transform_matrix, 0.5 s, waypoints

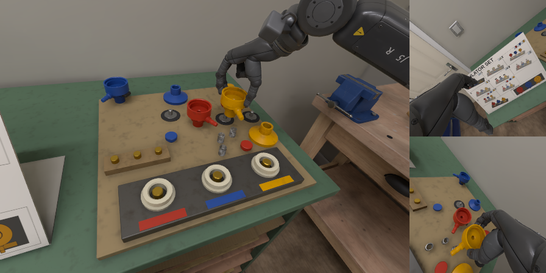R 535 -259 120, 1 0 -100, 92 39 0, 53, tips 15 12 125, 25 80 125, 7 80 125, -10 42 56, -22 41 52. L 329 401 333, 0 0 -100, -100 0 0, 96, tips 15 12 123, 21 -106 124, 4 -106 125, -13 -107 122, -28 -104 102. Base. Head -22 30. Camera 205 -33 344, 66 -32 -68, -36 -93 9
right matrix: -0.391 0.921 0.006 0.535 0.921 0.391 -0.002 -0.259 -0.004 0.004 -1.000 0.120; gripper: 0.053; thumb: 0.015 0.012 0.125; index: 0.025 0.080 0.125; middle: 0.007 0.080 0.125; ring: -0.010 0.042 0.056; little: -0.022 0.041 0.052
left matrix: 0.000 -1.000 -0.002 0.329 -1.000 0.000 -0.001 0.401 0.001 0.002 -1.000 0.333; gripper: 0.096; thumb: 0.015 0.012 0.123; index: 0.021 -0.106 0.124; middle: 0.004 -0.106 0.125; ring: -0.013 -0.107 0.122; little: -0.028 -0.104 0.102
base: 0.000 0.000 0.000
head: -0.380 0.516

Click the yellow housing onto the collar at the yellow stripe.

right matrix: -0.492 0.871 -0.004 0.414 0.871 0.492 0.003 -0.270 0.005 -0.002 -1.000 0.127; gripper: 0.039; thumb: 0.019 0.059 0.109; index: 0.022 0.054 0.119; middle: 0.006 0.055 0.117; ring: -0.010 0.044 0.055; little: -0.022 0.042 0.051
left matrix: 0.000 -1.000 -0.001 0.328 -1.000 0.000 -0.001 0.400 0.001 0.001 -1.000 0.333
head: -0.377 0.516
